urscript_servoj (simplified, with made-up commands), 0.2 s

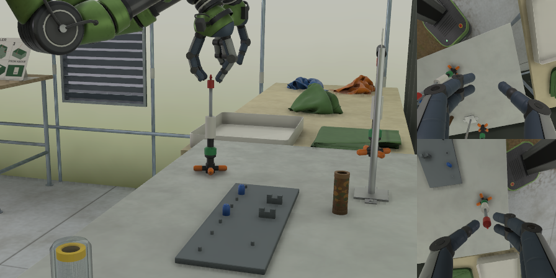R joints -34 20 96 -30 -93 -132, 543 32 234, -5 2 -100, -92 38 6, 23, tips 0 -21 146, 12 20 146, -12 20 147. L joints -5 21 99 -28 -93 -137, 613 221 254, -2 -4 -100, 70 71 -4, 40, tips 0 29 145, 12 -28 146, -12 -27 147. Torso joints 820. Base. Camera 454 -1258 380, 6 97 -22, 100 -6 1
right: servoj([-0.5933, 0.3566, 1.6783, -0.5217, -1.6302, -2.2998])
right: rq_move(208)
right: set_thumb([0.000, -0.021, 0.146])
right: set_index([0.012, 0.020, 0.146])
right: set_middle([-0.012, 0.020, 0.147])
left: servoj([-0.0850, 0.3647, 1.7249, -0.4804, -1.6147, -2.3953])
left: rq_move(175)
left: set_thumb([0.000, 0.029, 0.145])
left: set_index([0.012, -0.028, 0.146])
left: set_middle([-0.012, -0.027, 0.147])
set_torso([0.820])
set_base([0.000, 0.000, 0.0000])

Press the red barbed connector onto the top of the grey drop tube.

right: servoj([-0.6029, 0.3474, 1.6937, -0.5448, -1.6262, -2.2984])
right: rq_move(209)
right: set_index([0.012, 0.019, 0.146])
right: set_middle([-0.012, 0.019, 0.147])
left: servoj([-0.0850, 0.3653, 1.7237, -0.4804, -1.6142, -2.3951])
left: rq_move(174)
left: set_middle([-0.012, -0.028, 0.147])
set_base([0.000, 0.000, -0.0002])
